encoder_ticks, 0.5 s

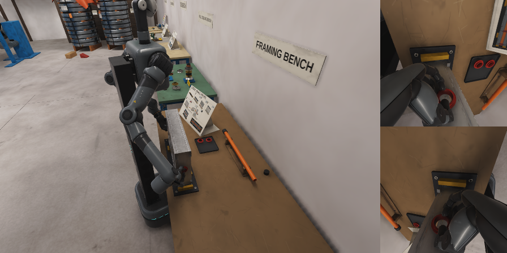R joints -49 16 40 75 103 -88 59, 38 -450 155, 80 60 3, -2 8 -100, 10, tips 20 28 105, 26 66 108, 6 44 74, -13 40 66. L joints -47 27 -44 115 54 -27 104, 153 -25 153, 38 -92 4, 6 6 100, 10, tips 20 -27 106, 26 -65 108, 6 -44 75, -13 -41 67. Torso joints 879. Base. Camera -253 -1154 984, 36 74 -57, 89 -46 -3
1487,2233,2507,2907,3220,1051,2716,10,20,28,105,26,66,108,6,44,74,-13,40,66,1513,2359,1548,3360,2657,1746,3231,10,20,-27,106,26,-65,108,6,-44,75,-13,-41,67,879,0,0,2048

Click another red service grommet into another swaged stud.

1490,2230,2500,2909,3219,1047,2721,0,19,36,104,25,58,107,6,44,68,-13,40,60,1510,2345,1543,3358,2640,1735,3239,0,18,-33,105,25,-59,107,6,-44,70,-13,-41,61,878,0,0,2048
